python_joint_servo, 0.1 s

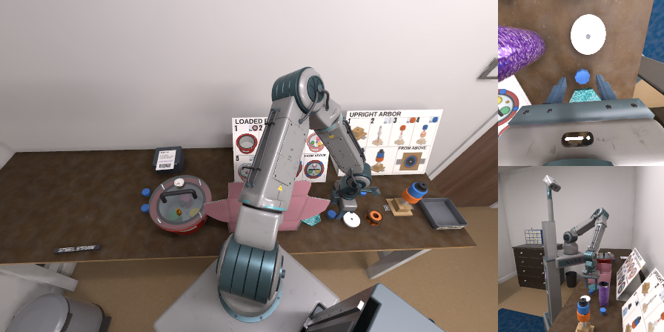R joints 61 57 -44 116 70 39 164, 19 -444 61, 0 -1 -100, -67 74 -1, 57. Torso joints 592. Base. Head -47 50. Camera -7 94 822, 43 -47 -77, -73 -68 1
arm.servo_j([1.073, 0.995, -0.770, 2.022, 1.220, 0.686, 2.865])
arm.gripper.move(0.057)
torso.move(0.592)
base.move(0.000, 0.000, 0.000)
head.move(-0.819, 0.873)

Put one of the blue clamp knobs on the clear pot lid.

arm.servo_j([1.088, 1.017, -0.736, 2.028, 1.264, 0.657, 2.829])
